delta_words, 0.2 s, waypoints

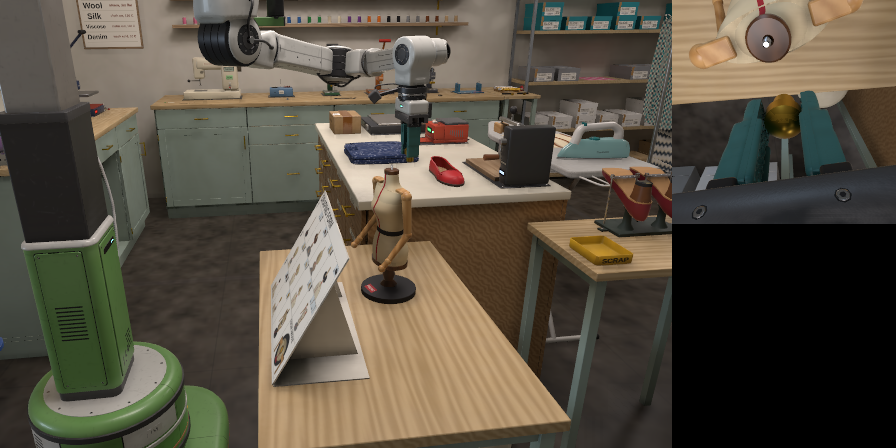R 176 282 1247, 1 100 0, -23 0 97, 27. Base. Camera 654, 0 35 94, 100 1 0

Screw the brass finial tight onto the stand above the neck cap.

R left 22 up 6 near 6 ccw 8 close 27 B500500500
